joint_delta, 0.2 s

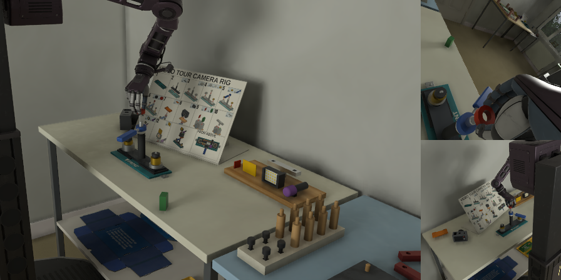R joints 79 21 -129 92 103 -76 -142, 336 -127 191, 0 0 -100, -87 -50 0, 24, tips 12 20 104, 20 57 105, 5 56 105, -9 36 47, -18 35 43. Torso joints 853. Base. Camera -425 -1440 636, 59 73 -34, 78 -62 3

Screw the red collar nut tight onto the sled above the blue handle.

R484498497482492506491485t501516496i499491498m500494498r500499500l501499501 B500500500
